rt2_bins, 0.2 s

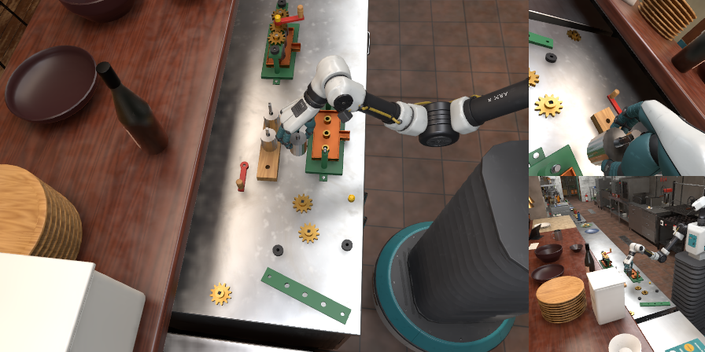R 574 -249 127, 1 -1 -100, 92 38 0, 39, tips 15 20 124, 24 74 125, 6 73 125, -10 43 56, -22 42 51. Base. Camera 564 333 1078, 10 -44 -89, -99 0 -11

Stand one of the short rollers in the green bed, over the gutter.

0 94 119 128 128 129 126 190 128 128 128 128 128 128 128 128 128 128 128 128 128 128 128 128 128 128
